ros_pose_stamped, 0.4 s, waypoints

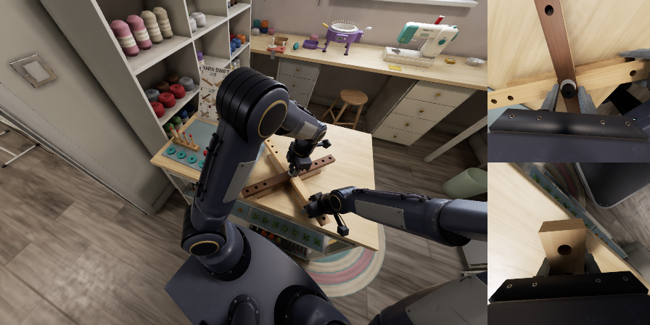R 384 -21 25, 13 23 -97, -87 49 0, 44. L 458 109 103, -1 0 -100, -73 -68 1, 36. Base. Head 37 54. Camera 31 45 673, 47 36 -81, 61 -80 0
right_pose: {position: {x: 0.3840, y: -0.0212, z: 0.0251}, orientation: {x: -0.500, y: 0.856, z: 0.068, w: 0.114}}
right_gripper: {position: 0.0437}
left_pose: {position: {x: 0.4575, y: 0.1093, z: 0.1033}, orientation: {x: 0.917, y: -0.399, z: -0.004, w: 0.002}}
left_gripper: {position: 0.0360}
base: {forward: 0.0000, left: 0.0000, turn_left: 0.000}
head: {pan: 0.651, tilt: 0.936}

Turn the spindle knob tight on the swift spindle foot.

right_pose: {position: {x: 0.3836, y: -0.0218, z: 0.0246}, orientation: {x: -0.500, y: 0.856, z: 0.068, w: 0.112}}
right_gripper: {position: 0.0337}
left_pose: {position: {x: 0.4571, y: 0.1095, z: 0.1028}, orientation: {x: 0.934, y: -0.357, z: -0.004, w: 0.002}}
left_gripper: {position: 0.0000}
base: {forward: 0.0001, left: -0.0002, turn_left: 0.000}
